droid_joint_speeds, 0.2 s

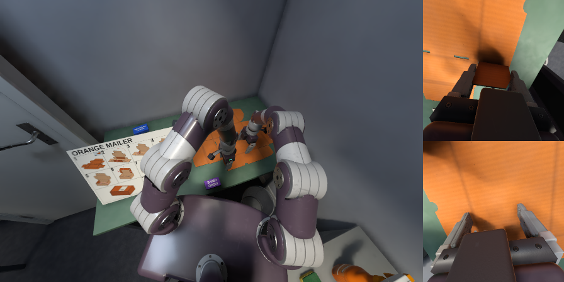R joints -9 50 22 65 13 47 -121, 527 -82 797, -9 15 -98, 86 51 0, 93. L joints -29 33 15 110 1 22 -31, 375 13 828, 0 -1 -100, -86 -52 0, 68. Torso joints 652. Base. Head 12 54. Camera 10 15 1518, 57 12 -81, 20 -98 0

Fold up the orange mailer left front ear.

[0.00, -0.27, -0.02, 0.15, -0.03, 0.13, 0.05, 0.01, -0.01, -0.02, 0.01, 0.02, -0.01, -0.02, 0.01, 0.34, 0.001, 0.000, 0.000, 0.00, 0.00, 0.00]
